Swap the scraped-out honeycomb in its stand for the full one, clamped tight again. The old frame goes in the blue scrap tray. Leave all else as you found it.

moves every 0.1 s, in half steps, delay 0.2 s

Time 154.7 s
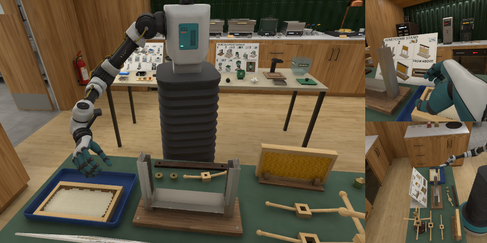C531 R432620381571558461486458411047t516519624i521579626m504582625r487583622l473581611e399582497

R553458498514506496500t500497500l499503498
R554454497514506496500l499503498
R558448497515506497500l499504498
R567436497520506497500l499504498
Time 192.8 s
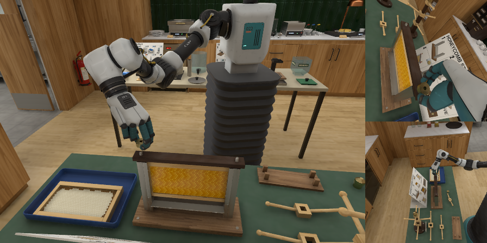C531 R469585363501600500571499430023t515527624i524566625m507566625r490543556l478541551e479561447

hold
hold
R501498503499502502500
R500502504
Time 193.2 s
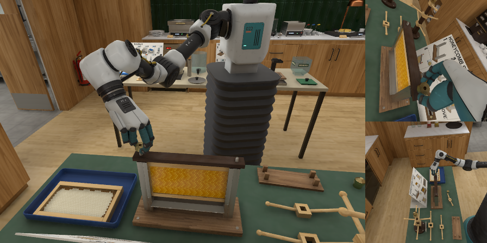C531 R469586362500600500574500433023t515527624i524566625m507566625r490543556l478541551e481560445

R500504504
R500504504
R503506504
R503506504
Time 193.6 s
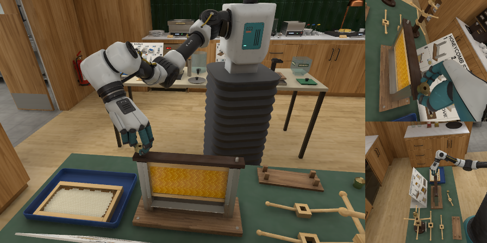C531 R469587362500600500573500432023t515527624i524566625m507566625r490543556l478541551e481560446

R503506504
hold
hold
R501492503
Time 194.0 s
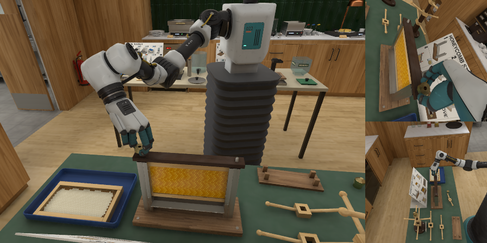C531 R469587362500600499573500432023t515527624i524565625m507565625r490543556l478541551e481561446

R503482504
R503482504
hold
hold
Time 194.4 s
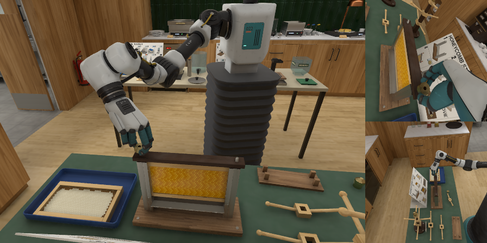C531 R468587362500600500573500432023t515527624i524565625m507566625r490543556l478541551e481560445

hold
hold
hold
hold
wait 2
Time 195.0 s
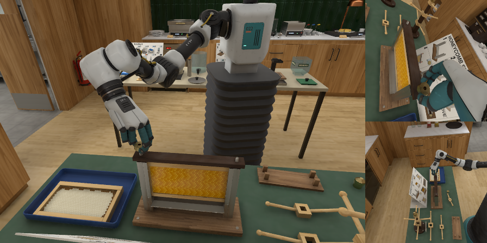C531 R468586362500600500573500432023t515527624i524565625m507566625r490543556l478541551e480560445

R503498504
R504502502
R504506502
R504506502
R503506504
R503504504
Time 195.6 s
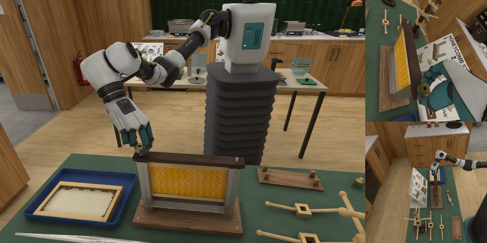C531 R469587362500600500573500432023t515527624i524565625m507566625r490543556l478541551e481560445

R503502504
hold
hold
hold
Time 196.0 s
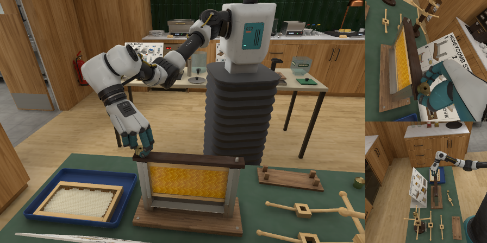C531 R469588362500600500573500432023t515528624i524566625m507566625r490543556l478541551e481561446

hold
Rt502519495i499491498m499490496
Rt502521494i499490497m499489495
R503496504500520500500t502522493i499488496m499488495
R503496504500556500500
R503496504500582500500i498489497
R504496505500594500500t504521493
R503496504500600500500
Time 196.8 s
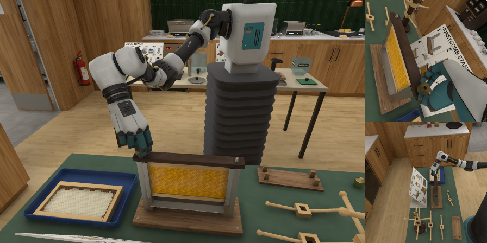C531 R469588362500600500554500416021t514529624i525565625m506565625r490543556l478541551e479565450

R504496502500606500500
R504496502500612500500
R504496502500616500500
R504496502502618501500
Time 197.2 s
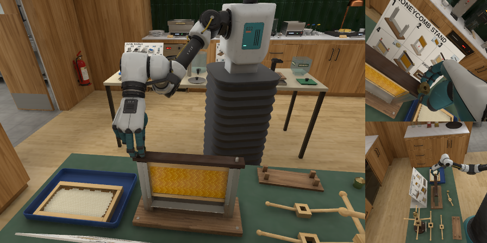C531 R469588362500600500484500401021t515529624i524565625m505565625r490543556l478541551e482575456

R504496502502616501500
R504496502502616501500
R504494502502614501500
R504494502504610502500
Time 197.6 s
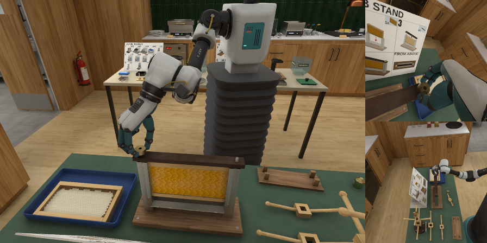C531 R469588362501600499416500446021t516529624i524565625m505565624r490543556l478541551e501579447

R504494502504586502500t501511497i499494498m500495498
R503494504502544501500t500501500i500501500m500499500
R503494504500494500500t500498500i500502500m500502500
R503494504500442500500t501496500i500504500m500504500
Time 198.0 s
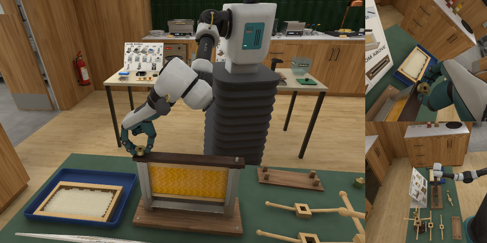C531 R469588361500600500401500511022t515528624i524565625m505565625r490543556l478541551e514568433

R503496504500408500500t501493500i500508500m500508500r500499502l500499501
R502496505500392500500t500493500i499507500m501508500r500496503l501497503
R501496503500386500500t500496500i499504500m501504500r500499505l500498505
R502496501500384500500r500499504l500499503
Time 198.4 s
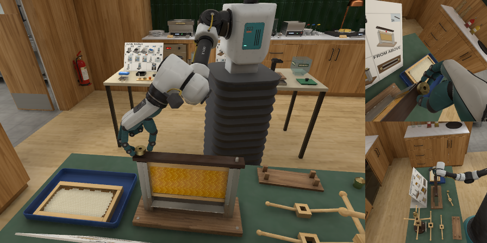C531 R469588362500600500406500467034t516522624i525572625m505571625r490542557l478541552e510574439

R502496501498384499500r500501505l500500502
R503496504498382499500l501500502
R503496504499386497500t500505500i500495500m500496500r500499504l501500504
R504496502499392497500r500499503
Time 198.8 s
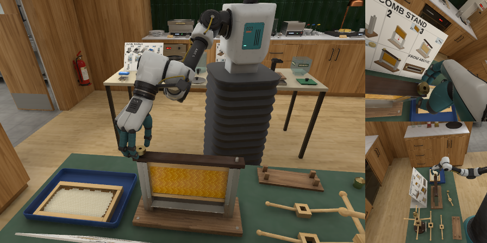C531 R469588362499600501451500413039t515519624i524574625m506574625r490541562l478539555e493579452

R502494501499394497500t500502500i500499500m500499500
R502494501499398497500t500508498i500497499m500497499r500500499l500500499
R500494500499402497500t499508500i500495500m500495500r499500500l500500501
R502494501499424497500i500496500m500491500r500500501l500500501
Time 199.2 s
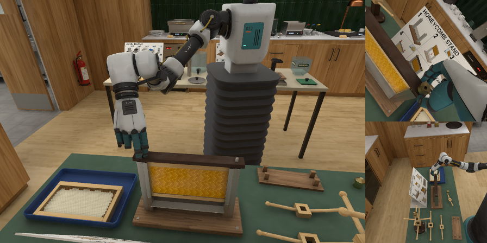C531 R469589362499600501528501404032t516524624i524570625m506571625r490540566l479539559e479571455

R505494503499458497500t499495501i500502500m500497501r500500501l500500501
R504496505500506500500t500505498i500498499m500500499
R502496505500554500500t501515496i499494499m500498498r500500497l501500497
R502496505500582500500t502514496i499494499
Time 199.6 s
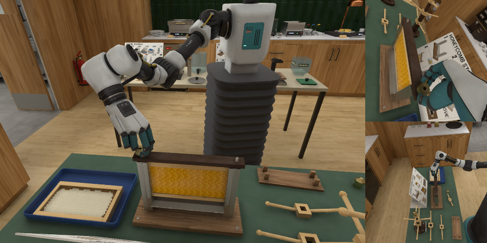C531 R469588361500600500572500431027t515525625i524568625m506566625r490540566l479539560e481561446

R504496505498594499500t502509498i499496499r500500497
R504496502499600502500t503511497i499494498m500495498r500500497l501500497
R504496500499606502500t503512497i499492498m500493498r500500497
R504496500500612500500t503515496i499491498m499492498r500500497
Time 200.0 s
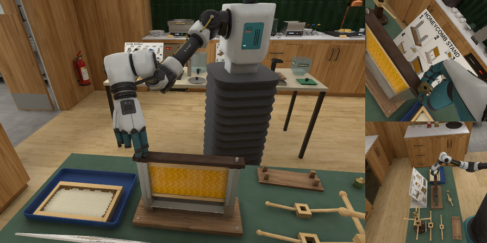C531 R469588362500600500522500403023t514530624i524568625m506568625r490540563l479539557e478570455

R504496500500616500500t503518494i499490497m499492497r500500497l500500498
R504496502502616501500t503519494m500492497l500500498
R502496501502616501500r500501497l500501498
R502496501502618501500t502521493i498489497m500491497
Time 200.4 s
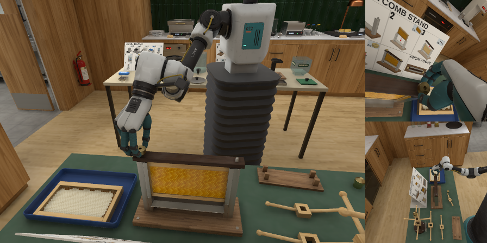C531 R469588362501600499445500416022t515529624i524567625m506566624r490540560l479539554e491579453

R502494501503616504500l500501499
R502494501504610502500
R503494504502584501500r499501499l500501499
R503494504501542503500
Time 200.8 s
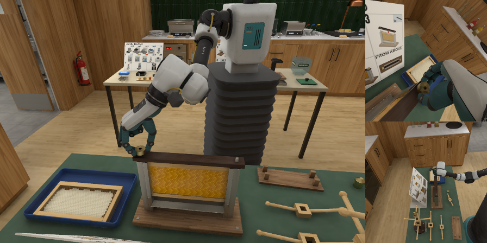C531 R469589362501600499401501484022t515529624i524566625m506566624r490541557l479540552e509575439

hold
Rt503521493r500502499l500501499
hold
Rt501511497i499495499m500495499r500501500
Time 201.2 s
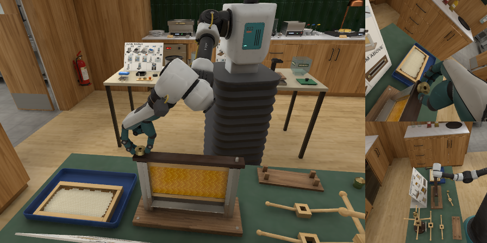C531 R469588361500600500401500512022t515529624i524566625m506566625r490541557l478541551e514567433

R503494504500502500500t499500500i500499500m500500501r500499501l500499501
R503496504500482500500t500498500i500502500m500502500
R501496503500442500500t500496500i500504500m500504499
R501496503500410500500t500492500i500507500m500507499r500499502l501500501
R502496505500394500500t500492500i500505500m500507500r500498503l501499504
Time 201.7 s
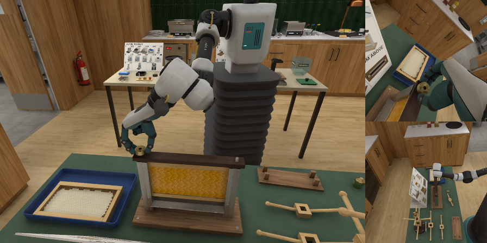C531 R469588362500600500400500508025t515527624i524568625m506567626r490542557l478541551e514568433

R503496504500386500500t500495500m500504501r500499506l500499503
R501496503500384500500l501498503
R502496501498382499500r500499503l500499504
R504496502499384497500m500499500r500500502
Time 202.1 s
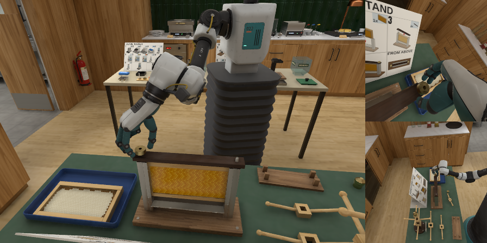C531 R469588362500600500420500440039t515520624i524574625m506574625r490540560l478540554e503579446

R504496502499386497500t500505500i500496500m500495500r500500503l500500503
R504496502499392497500
R502494501499398497500t500509500i500492500m500492500
R502494501499400497500t500501500i499500500m500499499
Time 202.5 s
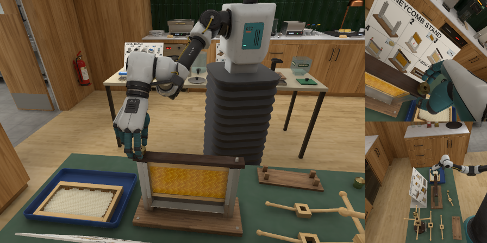C531 R469589362499600501491501400038t515520624i524573625m506573625r490540565l478539558e484576456

R499494502499402497500t501508498i499497499m500495498r500501499l501501499
R502496501499424497500t501515496i499493498m500492497r500500497l501500497
R505494503498458499500t502521494i499489498m500489497r500500497l501500497
R504494505500506500500t500516496i499493499m500492498r500500497l501500497
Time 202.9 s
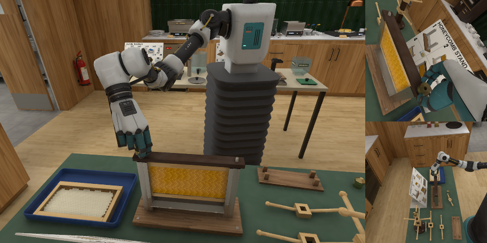C531 R469589362499600501559501419027t515527624i523568625m506568625r490540566l479539559e479565450

R503496504500554500500t501519494i499493498m500492497r500500497l501500498
R503496504500584500500r500500497l500500498
R504496505500596500500t502521493i499490497m500489496r500500497l500500498
R504496502500600500500t503520494r500500497l500500498
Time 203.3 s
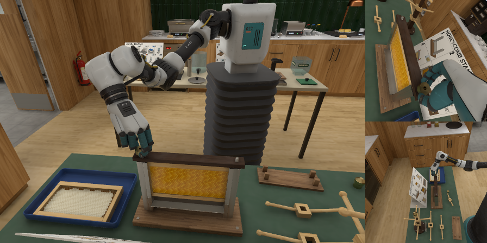C531 R469588362500600501561501420022t515528624i523566625m506566625r490540562l479539555e479565450

R504496502499604502500
R504496502499610502500t504520494m499488496r500501498l500501498
R504496502500616500500
R504496502500616500500
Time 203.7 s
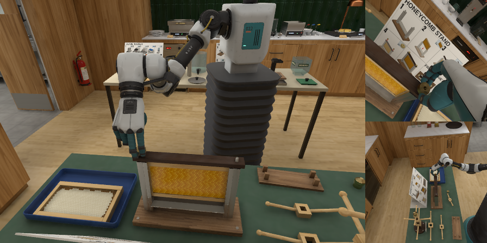C531 R469588362500600500494500400022t514529624i524565625m507566625r490540559l479539553e483575456

R504496502502618501500r499501499l500501499
R504496502504618502500
R504496502504616502500
R503496504501610503500t504521493r500502499l500501500
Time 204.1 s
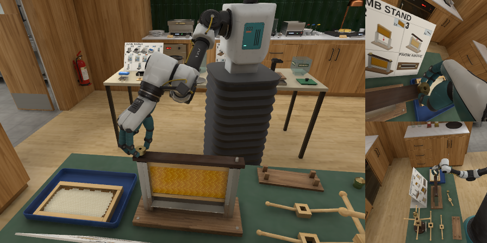C531 R469588362501600499423500437022t515529624i524565625m506565625r490541557l479540551e501579447

R503496504501586503500t502511497i499495499m500495498r500501500
R503496504502546501500t499500500i500501500m500500501r500499500l500499500
R503496504502494501500t500498500i500502500m500502500l500499500
R503496504502442501500t500496500i500504500m500504500r500499500
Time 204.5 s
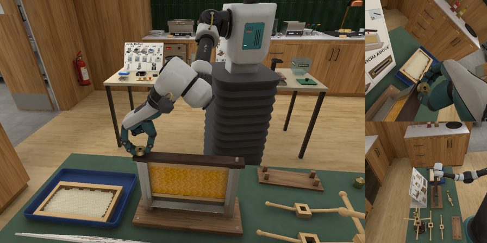C531 R469589361500600499400500506022t515529624i524566625m506565625r490542556l478542551e513568434

R502496505500408500500t500493500i500507500m500507499r500500502l501500501
R502496505500394500500t500493500i500507500m500507500r500500504l501499505
R501496503500388500500i500503500m501504500r500499503l500499504
R502496501500384500500t500498500r500499506l500499503
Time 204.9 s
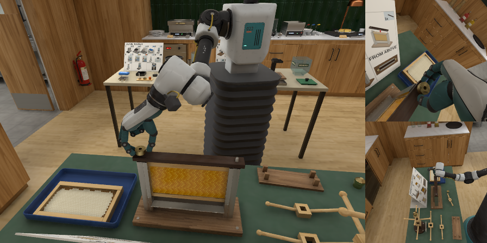C531 R469589362500600500401500485029t515525624i524569625m506569625r490541557l478541551e510574439

R502494501498384499500l500500502
R503494504498384499500r500500504
R503494504499386497500t500505500i500496500m500495500r500501503l501500504
R502494501499390497500
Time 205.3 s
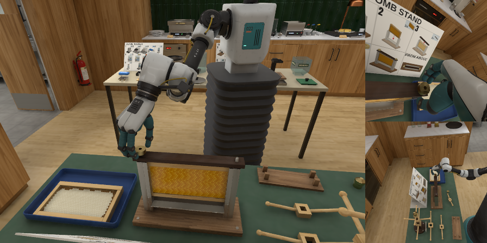C531 R469589362499600501452500413039t515519624i524574625m506574625r490540563l478539556e493580452

R502494501499398497500t500508500i500492500m500491500r500500501
R502494501499400497500t500501500i499500500m500499500
R500494500499402497500t501507499i499498500m500497499r500500498l500500499
R502494501498424499500t501513496i499495498m500494497r500500497l500500497
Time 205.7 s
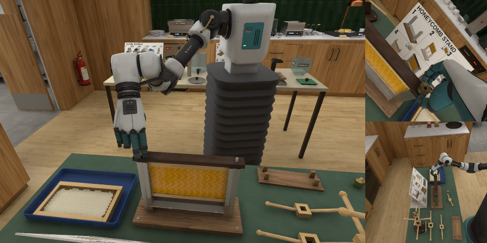C531 R469589362499600501528501404029t515525624i524569625m506569625r490540566l479539560e479571455

R505494503498460499500t502521493i499489497m499489496r500500497
R503494504500506500500t501520494r500500497l501500497
R503494504500554500500i499492498r500500497
R503494504500584500500r500500497l501501498
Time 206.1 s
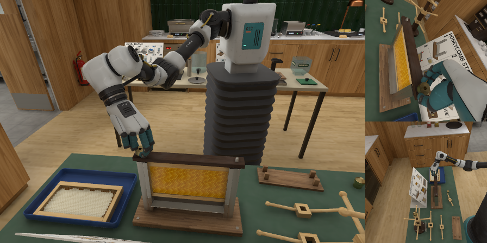C531 R469589362500600500573500431022t516528623i523566624m506566624r490540564l479539557e481561446

R503494504500596500500r500500497l500500498
R504496502500600500500l500500498
R504496502499604502500i499491498r500501497l500500498
R504496502499612502500
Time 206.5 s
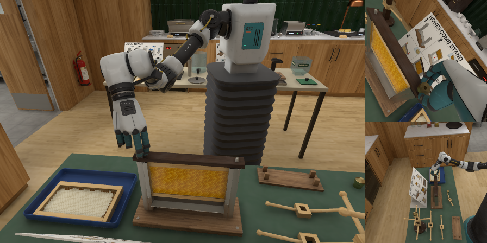C531 R469589362500600501530501405022t515529623i523566624m506566624r490540560l479540555e479570455

R504496502499616502500
R504496502500616500500r500501499l500501499
R502496501502616501500
R501496503502616501500
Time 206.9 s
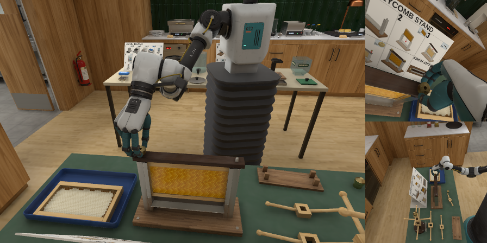C531 R469589362500600500464500407022t515529623i524566625m506566625r490541558l479540553e492580453

R503496504502614501500r499501499l500501499
R503496504502610501500
R503494504504582502500
R503494504502542501500
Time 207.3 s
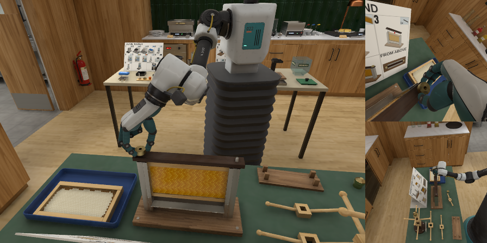C531 R469589362501600499403500474022t515529624i524566625m506566624r490542557l478541552e510575440

hold
R502494505
hold
Rt500509498i499496499m500495499
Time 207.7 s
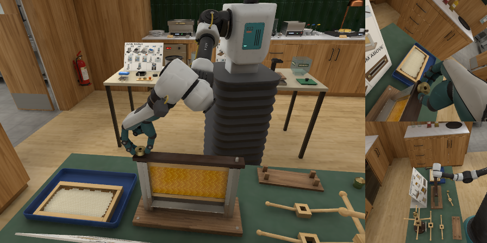C531 R469589361500600500401500512022t515529624i524566625m506566624r490542556l478542551e514567433

R503494504500502500500t499500500i500499500m500500501
R503496504500482500500t500498500i500502500m500502500
R503496504500442500500t500496500i500504500m500504500
R502496505500408500500t500493500i500507500m500506499r500499502l500499501
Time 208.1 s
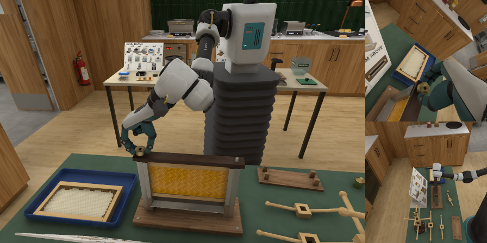C531 R469588361500600500401500512024t515528624i524567625m506567625r490542556l478542551e514567433

R500496504500392500500t500493500m500507500r501497503l500500503
R501496503500386500500i500503500m501504500r500499506l500499503
R502496501500382500500r500499504l501498506
R502496501498382499500r500500503
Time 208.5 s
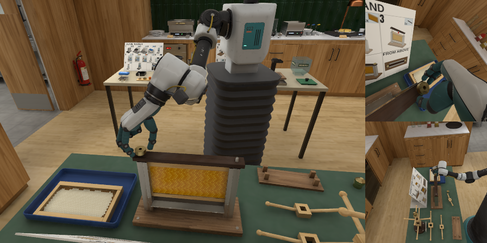C531 R469589362500600500414500450038t515521624i524574625m506574625r490540559l478541553e507577442

R504496502498384499500r500500502l500500503
R504496502499386497500t500504500i500496500m500496500r500500504l500500502
R504494502499390497500
R502492501499396497500t500508500i500492500m500491500
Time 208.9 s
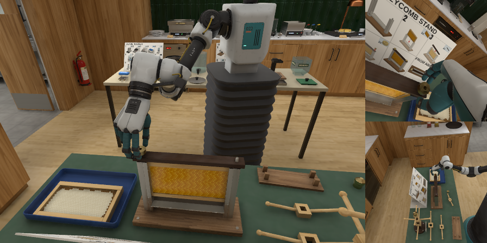C531 R469589362499600501481500402039t515520624i524574625m507574625r490540563l478540558e488578454

R502494501499400497500t500510500i500491500m500490500
R500494500499402497500t500503500i500498500m500498500
R503496504499424497500t501509498i499497499m500497498r500500498l501500498
R504496505498460499500t501517494i498493497m499494496r500500497
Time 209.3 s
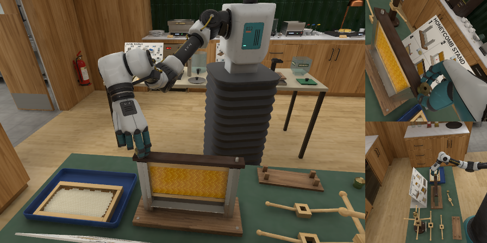C531 R469589362499600501553501415024t516527624i524566626m507566626r490540566l478539559e479568453

R503494504498506499500t500519494m499492497l501500497
R503494504500554500500t500515495i499494498m500494497r500500497
R503494504500584500500t500517494i499493498m500493497r500500497l501500498
R504494502500594500500t500509497i500496499m500496498r500500497l500500498
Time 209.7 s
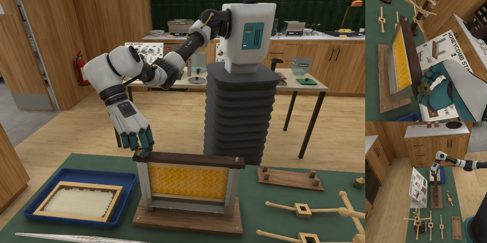C531 R469589362500600500566500425022t516529623i523566625m506566624r490540563l479539557e480562447

R504494502500598500500t501512497i499494499m500493498r500500497l500500498
R504496502499606502500t502514496i499493498m500492497l500500498
R502496501499612502500t502516495i499492498r500501497l500501498
R502494501500614500500l500501498
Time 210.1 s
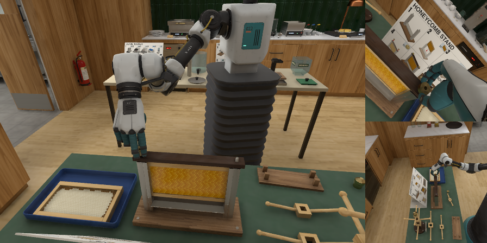C531 R469589362500600501504501400022t514529623i524566625m506567624r490540560l479540554e480573456

R502494501500616500500t502519494i498490497m500489497
R501496503502618501500r500501499l500501499
R501496503502618501500l500501499
R503496504504614502500r499501499
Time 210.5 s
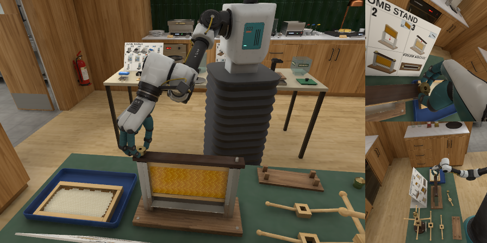C531 R469589362501600499429500429022t515529623i524565625m506566625r490540557l478541552e497580450

R503494504504610502500t502517495i499492498m499492497r499501499
R503494504501584503500t501508498i500496499m500496499r500501500
R503494506501544503500t499500500i500499500m501500500r501500501
R502494505500492500500t500498500i500502500m501502500
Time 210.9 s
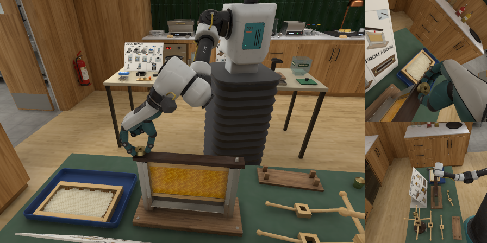C531 R469589361500600500400500502022t515529623i524565625m506566625r490542556l478542551e512571436

R502496505501442498500t500496500i499504500m500504500r500499500
R502496505500408500500t500494500i499506500m499506500r500499502l500499501
R503496504500392500500t500493500i500506500m499506500l501497503
R502496501500386500500t500495500m500503500r500499506l501498505
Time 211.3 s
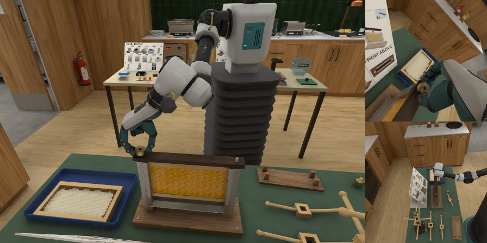C531 R469589362500600500401500486029t515525624i524569625m507569625r491541557l478542551e512571436

R502496501500382500500l500499503
R502496501498382499500l500500502
R503496504499384497500r499500502l500500502
R503496504499386497500t500504500i500496500m500496500r499500503l500500504
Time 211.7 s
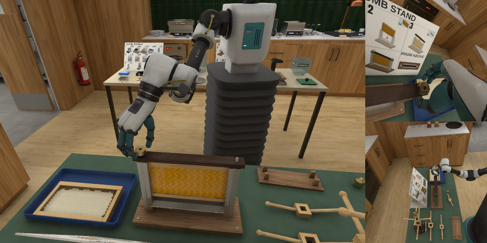C531 R469589362499600501443500418039t515520624i524574625m507574625r491540563l479539556e498580449

R504494502499392497500
R502494501499398497500t500508500i500492500m500492500
R502494501499402497500t500510500i500491500m500495500
R500494500499404497500t500508501i500496500m500495500
